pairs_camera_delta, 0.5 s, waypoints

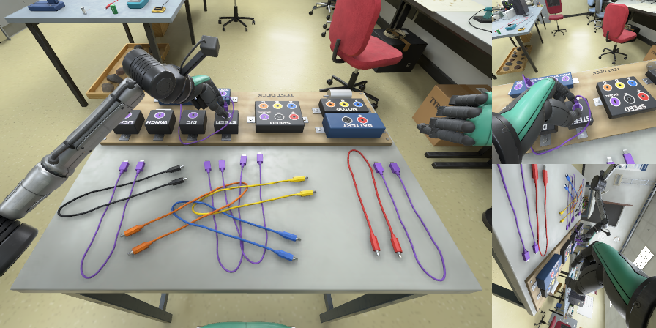R 345 -71 405, -21 -26 94, -97 20 -16, 12, tips 15 27 124, 15 66 125, 7 43 74, -10 40 66, -21 39 60. L -55 -130 547, 51 50 70, 14 76 -64, 2, tips 17 -38 123, 16 -65 126, 7 -45 62, -10 -43 56, -22 -42 51. Base. Head 0 40. Camera 399, 0 -64 -77

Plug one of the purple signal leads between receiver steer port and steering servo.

R: position x=+0 y=+0 z=+0 thumb thumb_x=+0 thumb_y=+0 thumb_z=+0 index index_x=+0 index_y=+0 index_z=+0 middle middle_x=-1 middle_y=+0 middle_z=+0 ring ring_x=+0 ring_y=-1 ring_z=+0 little little_x=+0 little_y=+0 little_z=+0 | L: position x=+4 y=-10 z=-8 rotation rx=-2.4 ry=-11.6 rz=+9.9 grip=+4 thumb thumb_x=+0 thumb_y=+4 thumb_z=+0 index index_x=-1 index_y=-2 index_z=-1 middle middle_x=+0 middle_y=+0 middle_z=+2 ring ring_x=+0 ring_y=+1 ring_z=+2 little little_x=+0 little_y=+1 little_z=+1 | base forward=+0 left=+0 turn_left=+0.0 | head pan=+0.2 tilt=-0.1
